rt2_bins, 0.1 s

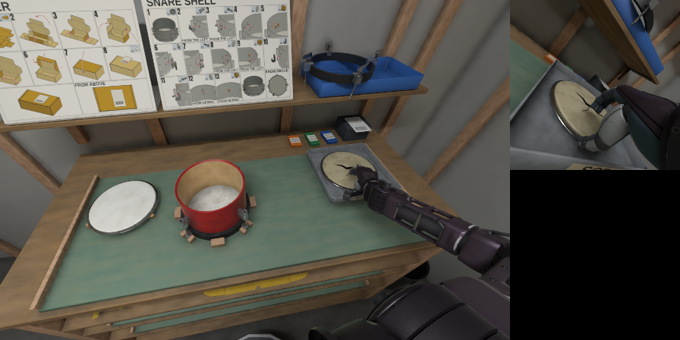R 444 -539 62, 36 -23 -90, 76 -48 43, 51, tips 12 7 104, 20 70 105, 5 71 105, -9 34 55, -18 33 50. Base. Head -22 46. Camera 125 -34 623, 65 -26 -72, -37 -93 0

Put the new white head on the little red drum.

0 127 128 135 128 128 128 98 128 128 128 128 128 128 128 128 128 128 128 128 128 128 128 128 128 128 128 128
